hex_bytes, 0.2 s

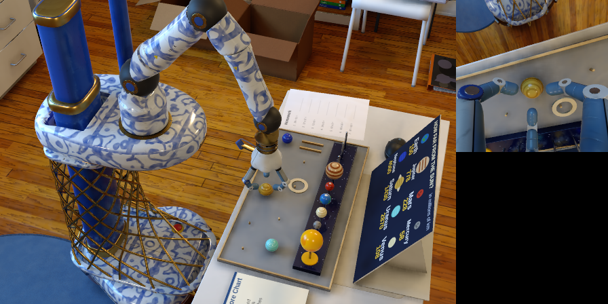R 76 1327 1250, 0 100 1, 91 0 42, 48, tips 0 -32 133, 28 16 132, -27 16 132. Camera 1378, -2 69 72, 100 3 0

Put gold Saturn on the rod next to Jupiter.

7FD8048CE800800800A9D800800800800800800800800800
